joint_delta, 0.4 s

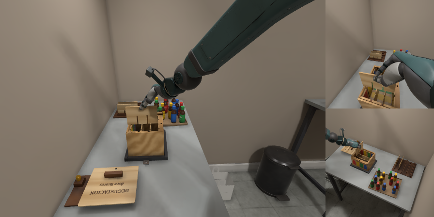R joints -66 70 63 -8 56, 359 746 1017, -27 62 -74, 91 41 2, 0, tips 15 39 124, 16 55 126, 6 44 71. Torso joints 810. Base. Camera -88 436 1254, 81 41 -42, 45 -90 -1

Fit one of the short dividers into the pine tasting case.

R496502496501504501t500502500i500498500m500500500
